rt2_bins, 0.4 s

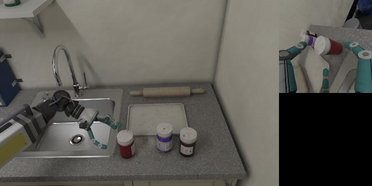R 395 -446 1028, -22 -81 -55, 15 53 -84, 111, tips 0 -64 146, 55 32 146, -55 32 146. Camera -250 -620 1717, 80 6 -60, 2 -100 -6

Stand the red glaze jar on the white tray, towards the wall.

0 128 128 127 128 128 128 56 128 128 128 128 128 128 128 128 128
